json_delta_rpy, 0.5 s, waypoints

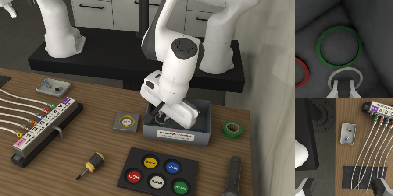R 365 -295 1086, 2 16 -99, 100 -5 1, 80. L 487 186 799, -8 -15 -99, -51 -84 17, 0. Camera 1116 232 1423, -75 -12 -65, -17 99 1

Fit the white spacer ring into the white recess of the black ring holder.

{"right": {"position": {"x": 0.1, "y": 0.2, "z": -0.1}}, "left": {"position": {"x": 3.5, "y": 22.6, "z": -0.2}, "rotation": {"roll": 1.9, "pitch": -0.9, "yaw": 0.4}}}
